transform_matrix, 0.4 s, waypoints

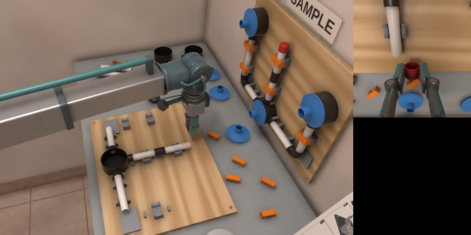R 921 163 933, 0 0 -100, -3 100 0, 24. Base. Camera 682 -455 1662, 20 66 -72, 96 -28 1
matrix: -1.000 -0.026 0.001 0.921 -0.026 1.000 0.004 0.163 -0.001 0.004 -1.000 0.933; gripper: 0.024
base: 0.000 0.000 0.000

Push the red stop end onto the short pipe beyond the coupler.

matrix: -1.000 -0.002 -0.002 0.925 -0.002 1.000 -0.003 0.133 0.002 -0.003 -1.000 0.905; gripper: 0.013
